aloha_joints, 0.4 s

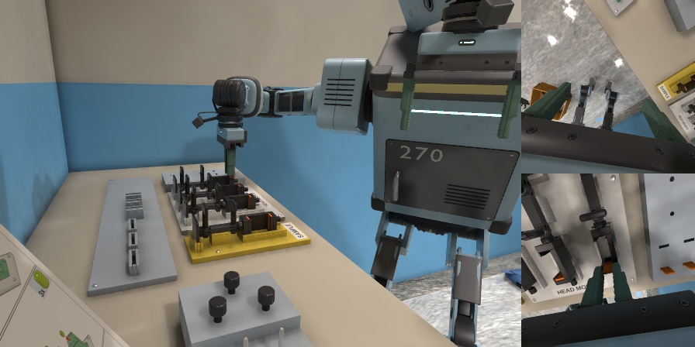R joints -46 60 85 133 89 -98 53, 240 -516 65, 0 0 -100, -65 -76 0, 15. L joints 147 12 -86 94 116 -97 84, 432 -4 250, 0 0 -100, 0 -100 0, 110. Torso joints 344. Base. Camera 969 -13 300, -84 -47 -27, -49 87 2
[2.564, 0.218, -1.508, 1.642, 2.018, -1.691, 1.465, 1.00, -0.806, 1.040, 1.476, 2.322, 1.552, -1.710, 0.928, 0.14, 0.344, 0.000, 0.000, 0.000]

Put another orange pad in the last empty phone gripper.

[2.564, 0.218, -1.508, 1.642, 2.018, -1.691, 1.465, 1.00, -0.810, 1.035, 1.452, 2.325, 1.534, -1.690, 0.926, 0.00, 0.344, 0.000, 0.000, 0.000]
